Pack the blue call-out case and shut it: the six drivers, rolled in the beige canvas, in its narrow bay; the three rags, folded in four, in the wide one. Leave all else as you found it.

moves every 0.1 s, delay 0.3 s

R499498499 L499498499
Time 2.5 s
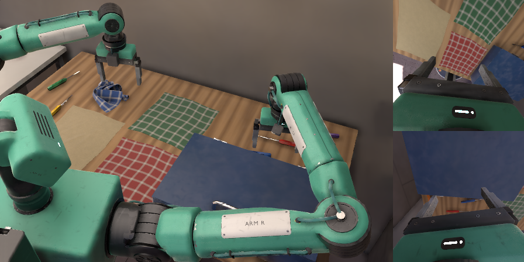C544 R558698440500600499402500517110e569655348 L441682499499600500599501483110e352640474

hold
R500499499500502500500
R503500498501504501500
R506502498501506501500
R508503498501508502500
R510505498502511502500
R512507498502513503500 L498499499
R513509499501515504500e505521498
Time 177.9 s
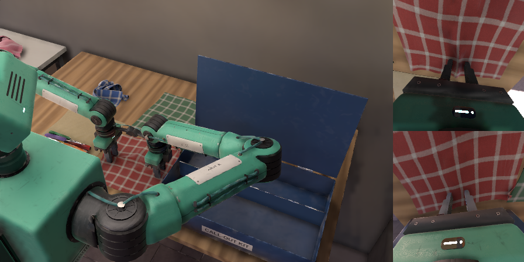C544 R469759467500600500538500593030e543681414 L424759485500600500462500408030e339675510

R500500499
hold
L500501499
hold
R500501499 L499500499
hold
hold
R500500499
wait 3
R500501499 L500501499
hold
hold
R500500499 L499500500
hold
hold
R500501499 L500501499
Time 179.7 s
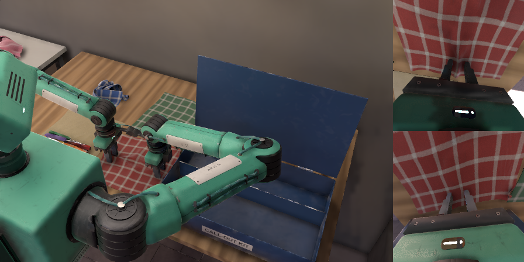C544 R469759467500600500538500593030e543681414 L424759485500600500462500408030e339675510

hold
L500500499
R500500499
hold
hold
R500501499
hold
L500501499
R500500499
hold
L500500499
R500501499
hold
hold
R500500499
L500501499
hold
R500501499 L499500499
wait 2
L500501499
R500500499
L500500499
R500501499
R500501499500500500490 L500500499500500500490
R500500499500500500490 L500500499500500500490
R500500499501500500490 L500501499500500500490
R500501500501500500490 L499501499500500500490
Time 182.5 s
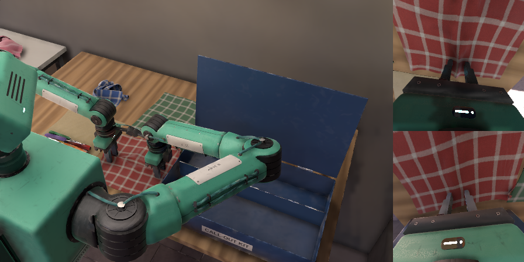C544 R469759467499600500538500593030e543681414 L424759485500600500462500407030e339675510

R500501499500500500492 L499500499500500500494
R500501499500500500494 L499500500500500500495
L500501500
hold
R500500499
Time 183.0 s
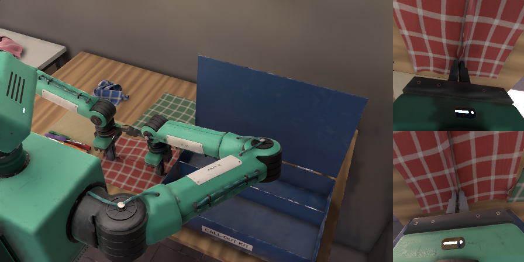C544 R469759467499600500538500593002e543681414 L424759485500600500462500408003e339675510

L500500500
hold
R500501499
hold
L499501499
hold
R500500499
hold
L500500499
R500501499
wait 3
R500500499 L499501499
hold
hold
R500501499
L499500499
hold
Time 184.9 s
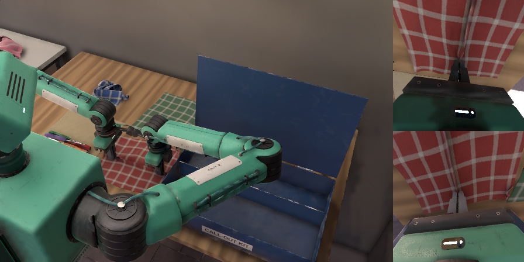C544 R469759467499600501538500593002e543681414 L424759485500600500462500408003e339675510

hold
R500500499 L500501500
hold
hold
R500501500 L499500499
hold
hold
R500500499
L500501500
hold
hold
R500501499 L499500499
hold
hold
L500501499
R500500499
hold
hold
R500501499 L499500499
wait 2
R500500499
hold
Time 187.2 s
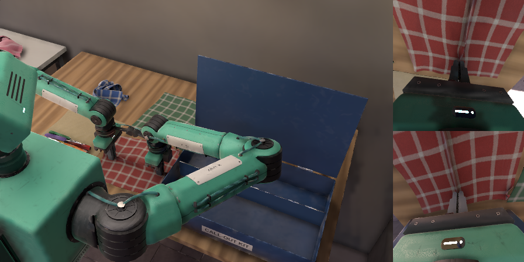C544 R469759467499600501538500593002e543682414 L424759485500600500462500408003e338675510

L500501499
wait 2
R500499499499501499500
R500497499499501499510
R500496501499500500500
R501496503499500500511
R502498505499500500500
R503499506
R502500503
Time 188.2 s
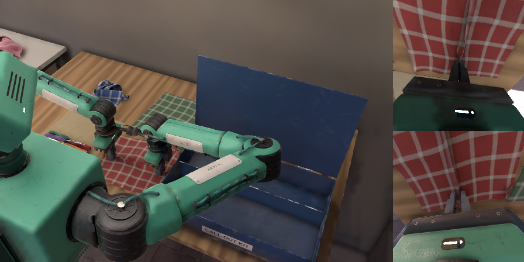C544 R469758467500600499539501592022e543681415 L424759485500600500462500408003e339675510

R500501500
hold
hold
hold
hold
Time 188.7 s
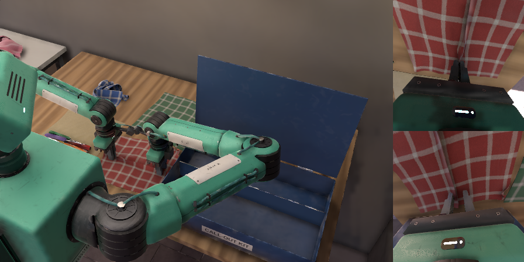C544 R470759469500600498538502592023e542681415 L424759485500600500462500408003e339675510

R500501500
R500502500
R500503499
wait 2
R500502499500500500490
R500502499500500500490
R500502499499500500492
R500502499499500500493
R500502499500500500495
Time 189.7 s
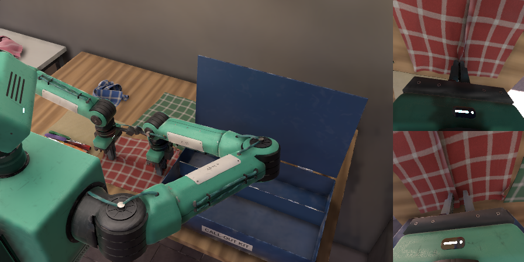C544 R470759469500600499539501592017e542681415 L424759485500600500462500407003e339675510

hold
R500502499
hold
hold
hold
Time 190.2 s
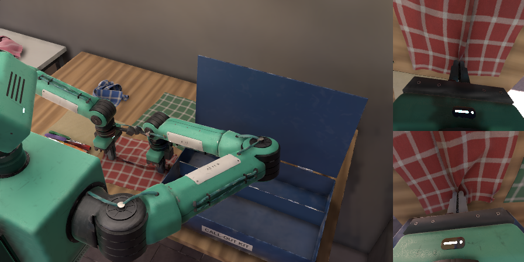C544 R470759469500600498538502592003e542681415 L424759485500600500462500408003e339675510

hold
hold
hold
hold
hold
hold
hold
hold
hold
hold
hold
hold
hold
hold
hold
hold
hold
R500503499
hold
R500502499 L499501500
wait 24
R500499500 L499497500
R500495500 L500492501
R500488501 L501487503
R500483500 L501482503
R501479501 L501477504
R501476502 L501475505
R501475502 L502474506
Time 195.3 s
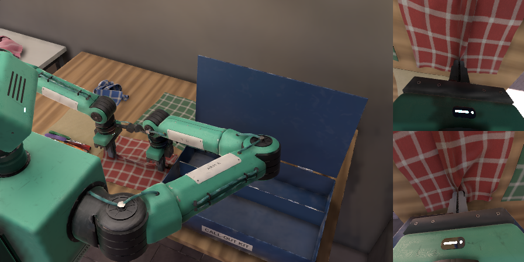C544 R470756470500600498539502592003e542680416 L424755486500600499462500407003e338674510

R501476503 L502475507
R502477505 L503477509500501500500e500487500
R503478508500501500500 L505479511
R505480511 L506481514
R506483513500501500500 L507484517500501500500
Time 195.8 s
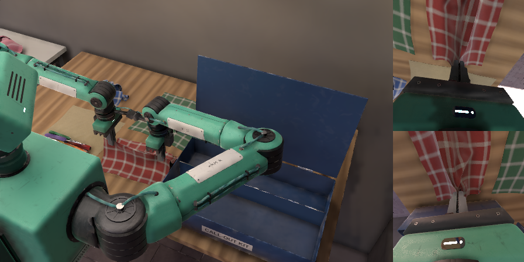C544 R471744472500600498539502592003e543675415 L426742490500600500462500408003e337668510

R506483515501501500500 L508484518501502500500
R507484516501502500500 L508485519501502500500
R508485516 L508485519
R508485517501501500500 L509486519500502500500
R507487515501502499500 L508487517
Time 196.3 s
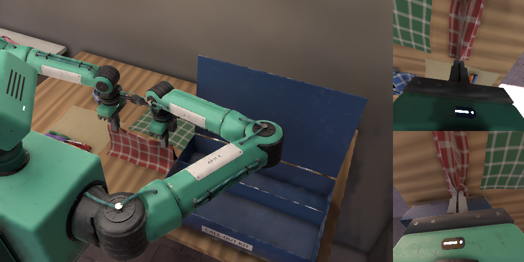C544 R474735479500600499540501591003e542669416 L430733499500600500459500409003e338662510

R505489512 L506489514
R504491508 L504492510501501500500
R503493506 L503494507
R501496503 L501495503
L500497500
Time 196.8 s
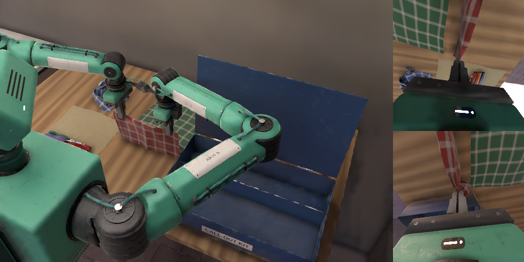C544 R478728487500600499543500590003e540666419 L434727508500600500457500410003e341660510

R500498499 Le503499500
hold
hold
hold
hold
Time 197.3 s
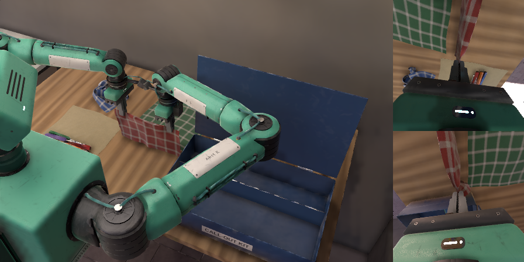C544 R479727489500600500543500590003e540666419 L435726510500600500457500410003e342659510

R498501496501501500500 L498501497501500500500
R497503493502501500500 L497503494502500499500
R496504491504500499500 L496505491503500499500
R495505489505500498500 L495507489504500498500
R494508486505500497500 L494509487505500497500
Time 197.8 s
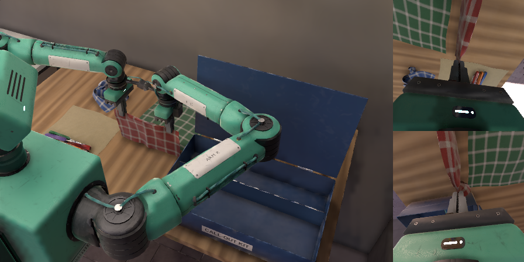C544 R478728488500600501544499590003e540666419 L434727509500600501457501410003e342659510

R492509484506500497500e503502496 L493510485506500497500
R492508483507500497500 L492510483506500497500
R492508482508500497500 L492509482507500497500e496501499
R492508482508500497500 L492508482508500497500e495501500
R493508482507500497500 L492508483508500497500e497505500
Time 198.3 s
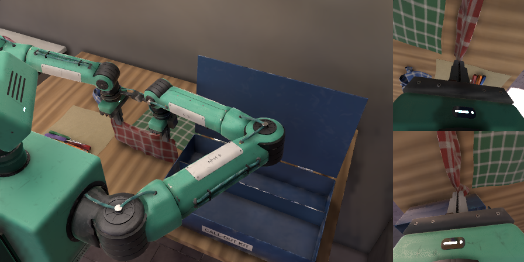C544 R475733481505599511543488589003e542667416 L431732503505599510457511410003e338661510

R493509484507500497500 L492509483507500497500
R493510485507500497500 L493510484507500497500
R493509486508500496500 L494510486508500497500
R494510486508500496500 L494510486508500497500
R494511486507500497500 L493511486508500497500
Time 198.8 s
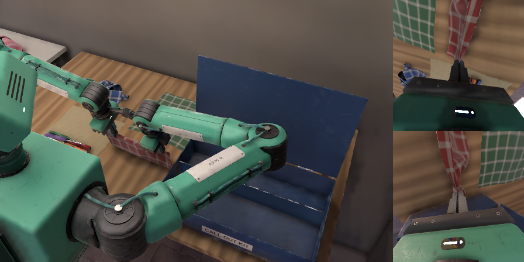C544 R471738472511596524542473587003e544669413 L427738494511596524458526413003e335662510

R494511486507500497500 L494511487508500497500
R494511487508500496500 L494511487507500497500
R494511487508500496500 L494511487507500496500
R494511486507500496500 L493511486508500497500
R494511486507500497500 L493511486508500497500
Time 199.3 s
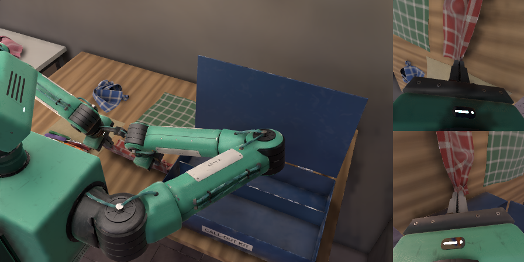C544 R468744465517591538540458582003e544674414 L424744487518591538460542418003e336667510

R494511485507500497500 L493512485507500497500
R494512485506500497500e491514508 L493512485506500497500e510517499
R494510487506500497500e491514508 L494510487506500497500e510516499
R495508489505501498500 L495508489505500498500e510515499
R496506491504501498500 L496507491504500499500
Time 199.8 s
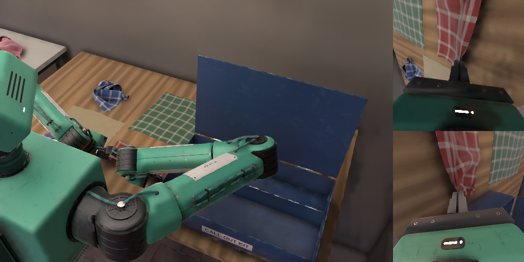C544 R464751458523584550536445575003e541682417 L420751479524584549464555425003e340676511

R497504493 L497504493503500499500
R498501496501500499500
hold
hold
hold
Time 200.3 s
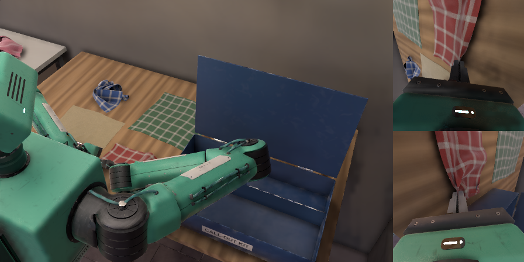C544 R462755453526579555535439571003e537688420 L418755474527579555466561429003e345683510

hold
R500499499500500500517 L499499499500500500518
hold
L500499499
hold
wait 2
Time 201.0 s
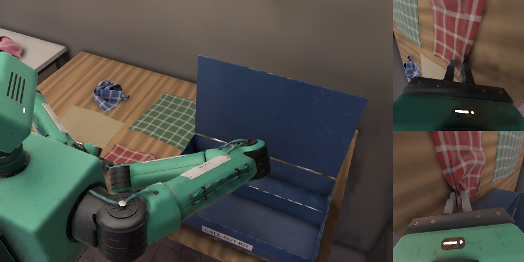C544 R462756453527579555535439571020e537688420 L418756474527579555466561429021e345683510

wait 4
R499498498498500501500 L500498498498500501500
R498497496496500502503 L499497496496500502500
R498495494493500504500 L498496495493500503500
R497494493491500505500 L497495493491500504504
R496493492488500505500 L496493492488499505500
R496491492486500506503 L496491491486500506506
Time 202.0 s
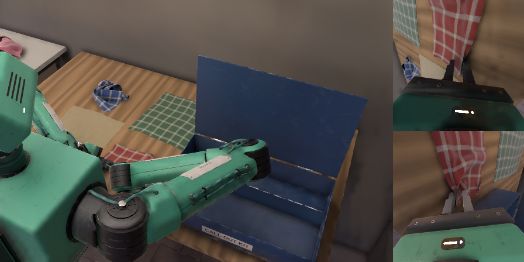C544 R462755453525581553535441573023e537688420 L418755474525581553465559427021e344683510

R497484494485500507500 L498485494486500506500
R499478497485500507500e508479493 L499479497486500506500e489477499
R500476499486500506500 L500476498486500506500
R500477501488502506504 L500476498487498505504
R502483506491508505500 L500482498491493502500
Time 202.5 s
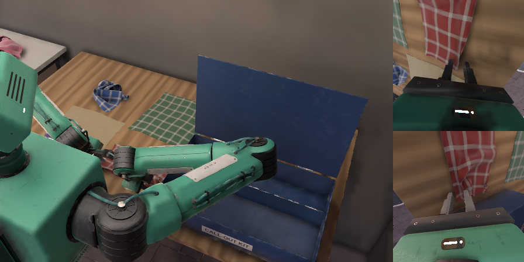C544 R460751449515593533541464584026e541682417 L416751471516593533460537416027e339676510

R505490510494513504500 L500489498495488499500
R505493512496515503500 L500493498498486498500
R505494513496515502504 L500493498499485498504
R505494513496515502500 L500493498500485497500
R505494513497516502500 L501494499500484497500
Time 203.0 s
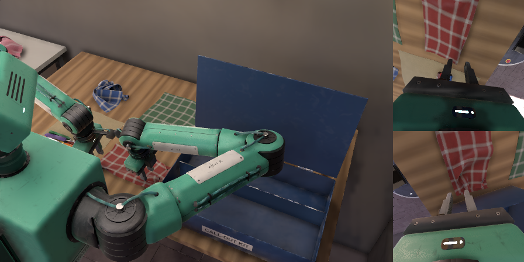C544 R461741452507599513553486584030e544675414 L416742470508598516467518407031e335668510

R505494513497516502500 L501494498499484497500
R505494513497515502504 L500494498499485497504e500501500
R505493513497515502500 L500494498500485497500
R505493512497516502500 L500494498500485497500
R505494513497516502500 L501494498499485497500
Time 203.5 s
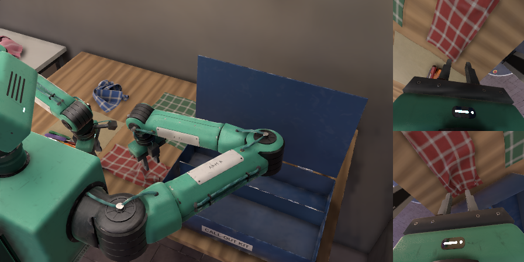C544 R464739459505600504576494565034e543675415 L417739469508598516496517402035e335669510

R504494513497515502504 L501493498499485497504
R504493513497515503500e499498502 L500493498499484497500
R504493513497515503500 L500494497499484497500e502501500
R504493513496515502500 L501494497499485497500
R502494513496516501505 L503494497500485497504
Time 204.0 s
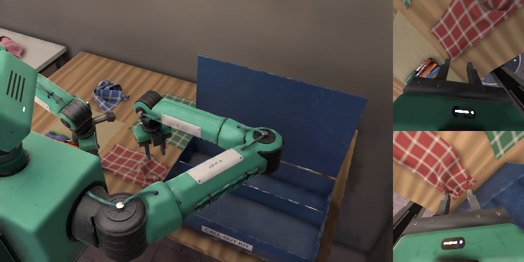C544 R467736467501600496592500540042e542675416 L417736469509598518525515404043e336670510

R495496513497516501500 L509496496499485497500
R489496513497515500500 L515496495499485496500
R485497512496515499500 L519497494499485496500
R484497512496516499504 L520497494500484496505
R484497512496516499500 L519497494500484497500
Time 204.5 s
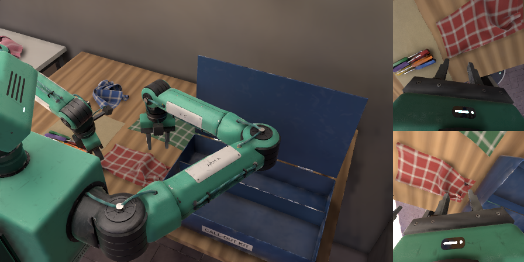C544 R468734475495599490599506511047e540674419 L419734468509598519553511416047e339670511

R484497512496515499503 L519498493499485497500
R484498512496515499500 L520498493499485496500
R484498512496515499500 L519497494500485496504
R486497510497513499500 L516497495500487497500
R488497509497511499500 L514498495499490497500e514501499
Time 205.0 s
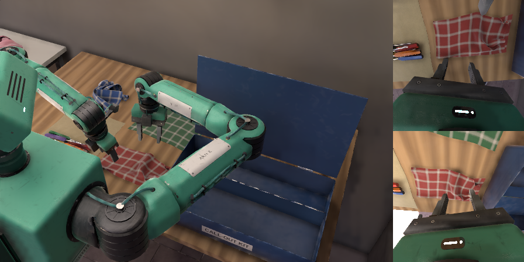C544 R460733482493598483598504481054e532674428 L429733465509598520576506435052e352673511

R491498506498509500500 L511498496500492497500e512502498
R494498504499506500503 L507498497500494498500
R497498502500503500500 L504498498
R498499500 L501498499500499500500
hold
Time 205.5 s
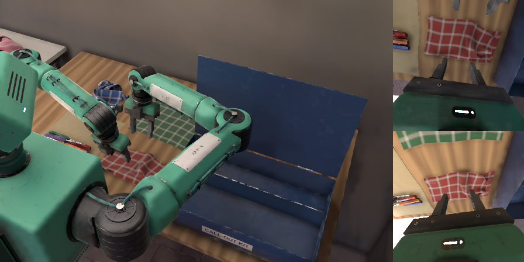C544 R453732488490597479591500459054e525674435 L438733462510597522589501454056e362674510

hold
hold
hold
R500504498500501500500 L500505500
R500511496 L501512501500501500503
R499519494500501500500 L501519502500502500500
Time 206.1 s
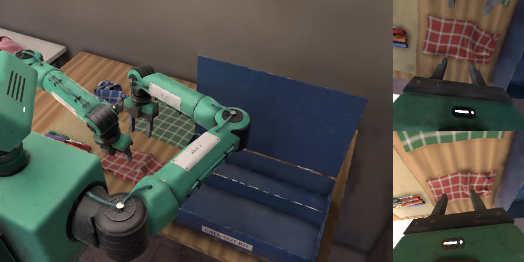C544 R452732489490597479590500457057e524674435 L439732462510597522590500457056e363675510

R499523493500502500500 L501524502500502500500
R499525493500503500500 L502526502500502500500
R499526492499502500503 L502526503501502500500
R499526492500502500500 L502526503501503499500e498514498
R499524493500502500500 L502524503500503499500e498511498
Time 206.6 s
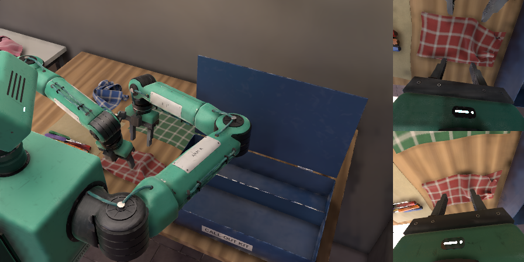C544 R452742487489597479589500454057e525679434 L440742463511597521589500454059e362680510

R499520494500502500500 L502520502e498512498
R499514496 L501514501500501500500
R499506497 L500507500
hold
R500499499
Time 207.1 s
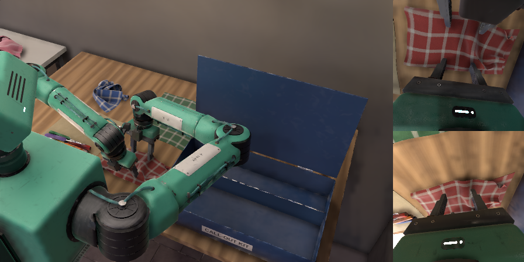C544 R452755483488597478587500451060e525686433 L441756465512597521587500451059e361687509

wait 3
R500499499 L500499499
R500501498 L500500500
R499502498 L500502500
R499502498 L500502500
R499503498 L500502499
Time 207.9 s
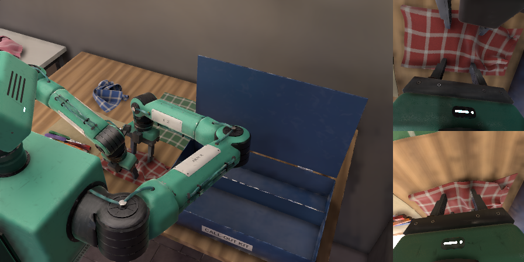C544 R451757483488597479587500451060e525687432 L441757465512597521587500451059e361688509

R499503498 L500502500
R500503499 L500502500
R500503499
R500503498500500500490 L500502500500500500490
R500503499500500500490 L500502500500500500490
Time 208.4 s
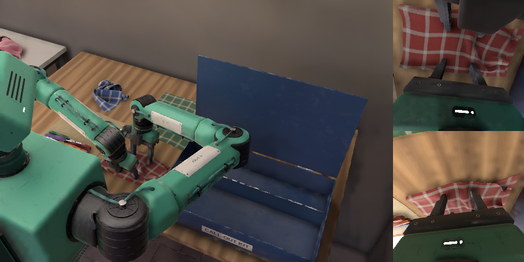C544 R451758482488597479587500451060e525688432 L441758465512597521587500451059e361689508

R500503499500500500490 L500502500500500500490
R500502499500500500490 L500502500500500500490
hold
R499502499499500500497
hold
